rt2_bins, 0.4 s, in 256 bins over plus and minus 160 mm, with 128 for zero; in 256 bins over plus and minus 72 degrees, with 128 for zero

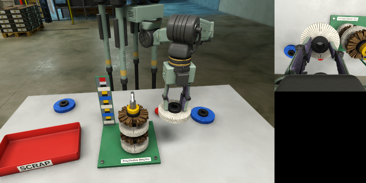R 741 -312 212, 0 0 -100, -50 -87 0, 46. Base. Camera 1049 -675 563, -69 47 -54, 58 82 -3

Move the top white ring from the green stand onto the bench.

0 144 148 57 128 128 128 177 128 128 128
